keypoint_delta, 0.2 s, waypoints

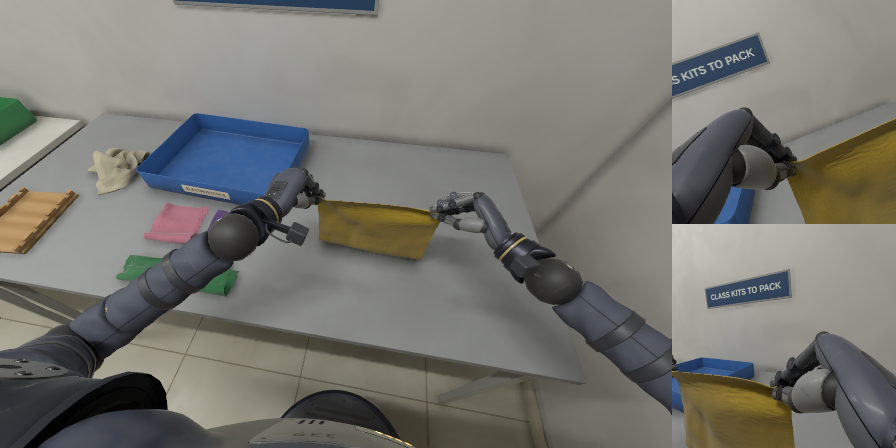R 210 427 366, -74 49 47, 14 -57 81, 0, tips 13 40 125, 22 48 125, 4 51 126, -13 47 122, -28 49 109. L -38 424 409, 48 75 46, -14 58 -80, 0, tips 14 -40 125, 21 -49 125, 3 -48 126, -13 -47 122, -28 -49 110. Base. Head 10 52. Camera 642, 0 79 61, 100 0 0

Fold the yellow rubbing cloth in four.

R488543441504500507505492512t503522492i498492496m500493497r500501500l500500500 L487547441506490512506487510t503479492i499510496m501506497r500500500l500500500 B500500499 E500500
